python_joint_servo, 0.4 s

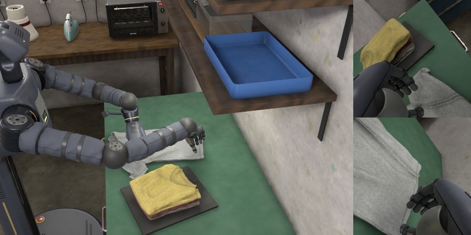R joints 77 23 -79 51 104 -52 -65, 715 -101 853, 26 0 -96, 20 98 5, 29, tips 16 25 124, 21 69 126, 4 69 125, -13 69 122, -28 71 109. L joints 57 14 -63 98 66 -74 -13, 453 -94 861, 0 0 -100, -10 99 0, 29, tips 15 -25 124, 21 -69 126, 4 -69 125, -12 -70 122, -28 -71 109. Torso joints 633. Base. Camera 387 -1309 1856, 17 81 -56, 98 -22 -2
right.servo_j([1.335, 0.393, -1.384, 0.896, 1.820, -0.911, -1.142])
right.gripper.move(0.029)
right.move_thumb(0.016, 0.025, 0.124)
right.move_index(0.021, 0.069, 0.126)
right.move_middle(0.004, 0.069, 0.125)
right.move_ring(-0.013, 0.069, 0.122)
right.move_little(-0.028, 0.071, 0.109)
left.servo_j([0.987, 0.237, -1.100, 1.715, 1.161, -1.286, -0.218])
left.gripper.move(0.029)
left.move_thumb(0.015, -0.025, 0.124)
left.move_index(0.021, -0.069, 0.126)
left.move_middle(0.004, -0.069, 0.125)
left.move_ring(-0.012, -0.070, 0.122)
left.move_little(-0.028, -0.071, 0.109)
torso.move(0.633)
base.move(0.000, 0.000, 0.000)

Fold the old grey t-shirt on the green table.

right.servo_j([1.316, 0.340, -1.362, 0.782, 1.834, -0.918, -1.221])
right.move_thumb(0.016, 0.024, 0.124)
right.move_middle(0.004, 0.070, 0.125)
right.move_ring(-0.013, 0.070, 0.122)
left.servo_j([0.993, 0.111, -1.141, 1.591, 1.105, -1.249, -0.209])
left.move_index(0.020, -0.069, 0.126)
left.move_ring(-0.012, -0.069, 0.122)
